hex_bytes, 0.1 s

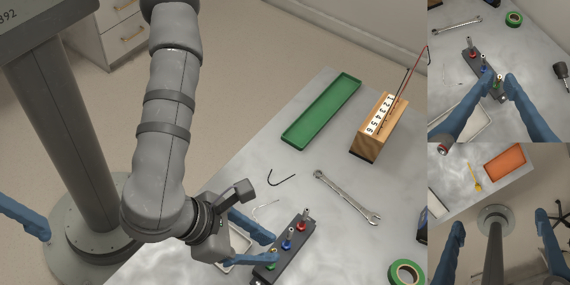R -279 468 195, 0 100 0, -88 0 -48, 124. L 89 667 286, 70 71 6, 8 0 -100, 18. Camera 775, 0 79 61, 100 0 0

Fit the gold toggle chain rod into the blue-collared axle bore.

800800800800800800000800800800800800800DA2
